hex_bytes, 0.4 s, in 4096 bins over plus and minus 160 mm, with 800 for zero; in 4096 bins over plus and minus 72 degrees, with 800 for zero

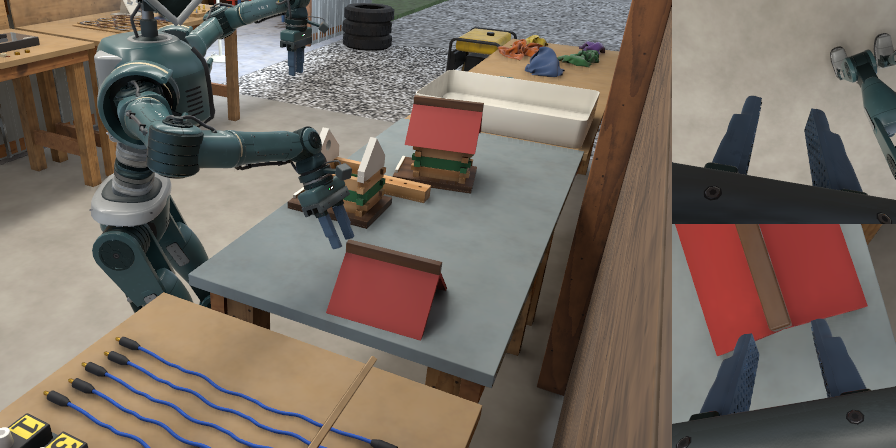R 34 616 1110, 41 87 -27, -51 -2 -86, 41. L -105 453 1853, -1 100 0, -45 0 -89, 35. Base. Camera 736, 2 47 89, 100 -4 0

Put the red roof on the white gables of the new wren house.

C287C18078285F178BAE3800800800800800800AF3800800800
